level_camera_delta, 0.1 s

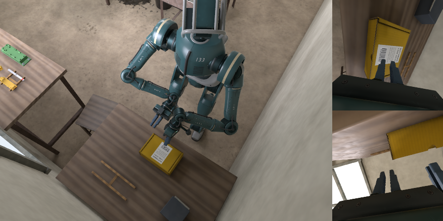R -108 1318 532, -58 21 -79, 80 -3 -60, 13. L -25 1294 414, -33 83 -46, -49 -56 -67, 14. Base. Camera 2227, -2 90 43, 100 2 0

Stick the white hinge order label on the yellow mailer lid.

R500500500 L491500488517500488500
